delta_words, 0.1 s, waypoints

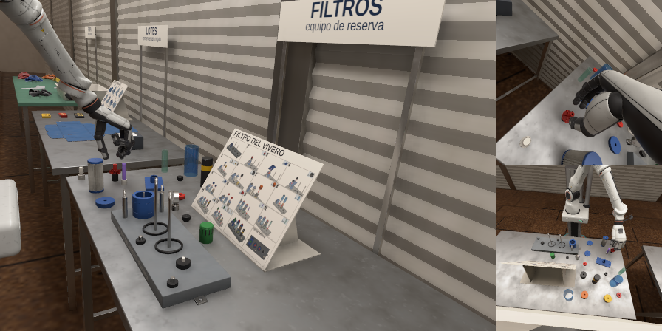R -472 400 1310, -1 100 0, 74 1 68, 32, tips 22 40 177, 34 93 178, 9 93 178, -14 57 93, -30 56 84. Base. Camera 507, 3 29 96, 100 -9 0

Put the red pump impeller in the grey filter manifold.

R down 1 near 1 tipaway 0 open 1t500500500i500500499m500500501r500500500l500500500 B500500500
